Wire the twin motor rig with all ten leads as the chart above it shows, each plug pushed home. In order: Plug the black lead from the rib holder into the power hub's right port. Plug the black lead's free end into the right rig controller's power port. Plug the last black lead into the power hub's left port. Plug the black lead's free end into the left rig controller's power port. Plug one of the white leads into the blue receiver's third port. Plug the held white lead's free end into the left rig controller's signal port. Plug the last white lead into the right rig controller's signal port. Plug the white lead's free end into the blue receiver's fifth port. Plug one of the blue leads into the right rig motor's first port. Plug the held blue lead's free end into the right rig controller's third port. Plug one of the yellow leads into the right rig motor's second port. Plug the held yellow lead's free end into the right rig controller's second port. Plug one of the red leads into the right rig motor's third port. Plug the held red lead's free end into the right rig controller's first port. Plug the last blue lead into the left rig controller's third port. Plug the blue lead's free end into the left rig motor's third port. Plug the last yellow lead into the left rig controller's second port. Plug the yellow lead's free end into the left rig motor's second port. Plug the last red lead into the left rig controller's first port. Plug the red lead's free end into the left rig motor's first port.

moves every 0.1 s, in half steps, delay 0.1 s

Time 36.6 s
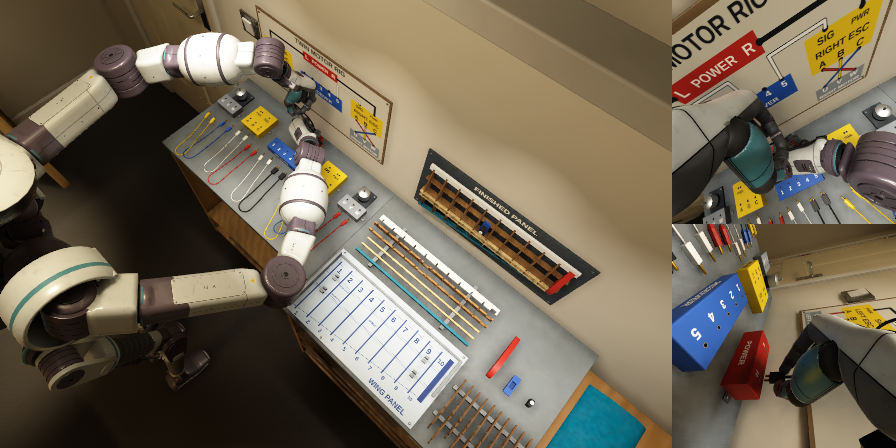C564 R475837507542566563430479568003t522543653i524575655m508556579e460787346 L467794489485596474433472432000t524451634i528434636m509444578e342748492

R501502498500498500500
R501506496
R499510496500498500500
R499508498
R500508500
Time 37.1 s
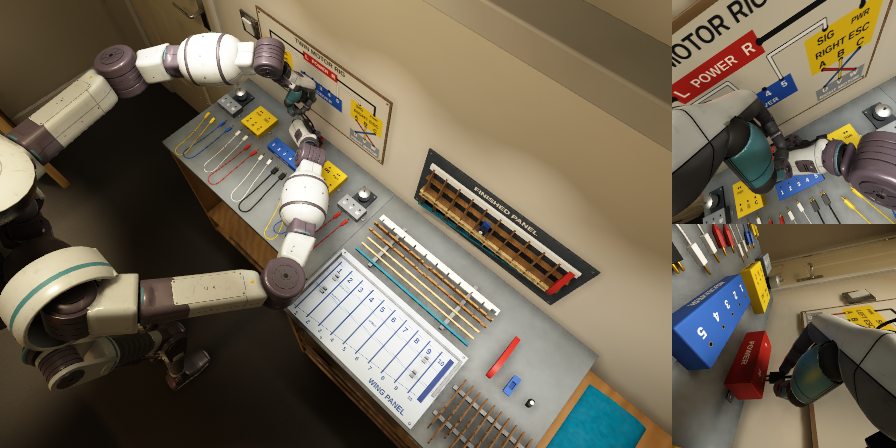C564 R475838507541565563429479567003t522543653i524575655m508556579e460789345 L467794489486596474433472432000t524451634i528434636m509444578e342748492

R500508500
R500512500
R502514499
hold
hold
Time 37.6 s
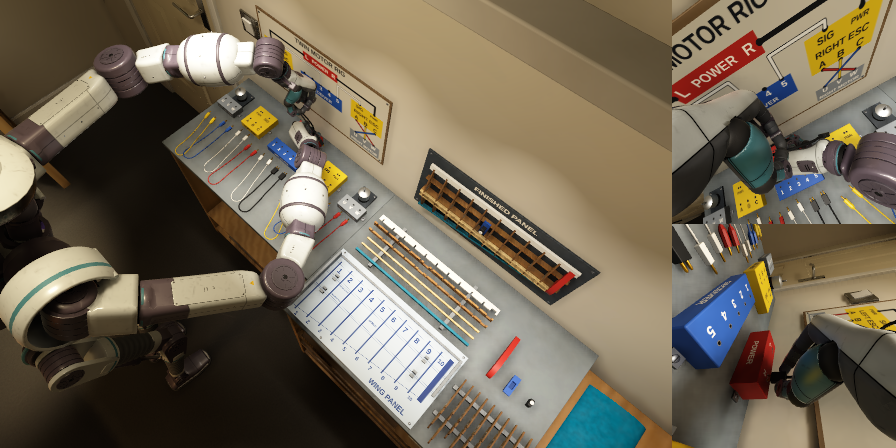C564 R475840507541565563429479567002t520543652i524575655m508556579e459791346 L467794489486596475433472432000t524451634i528434636m509444578e342748492

hold
Rt504508498m500500499
hold
hold
hold
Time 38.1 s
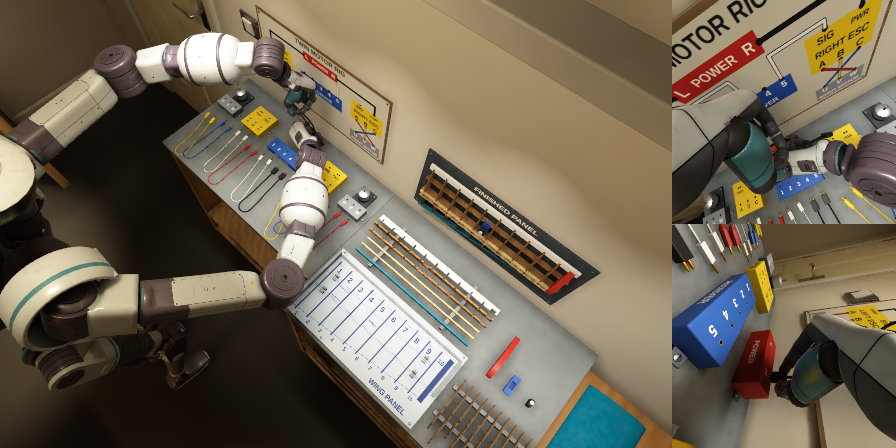C564 R475840507541565563429479567002t520543653i524575655m509556578e459791346 L467794489486596474433472432000t524451634i528434636m509444578e342748492

hold
hold
R500504500
Rt505510497i502489496m500500501
Rt506521493i504478492m500500502
